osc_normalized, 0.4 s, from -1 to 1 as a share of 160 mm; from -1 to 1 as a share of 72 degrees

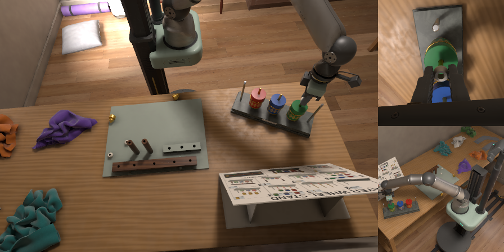R 476 -428 162, 0 0 -100, -46 -89 0, 20. Base. Camera 78 -856 833, -3 47 -88, 100 -6 -6

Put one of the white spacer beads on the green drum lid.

[0.002, -0.001, -0.139, 0.000, -0.003, 0.000, 0.84, 0.000, 0.000, 0.000]
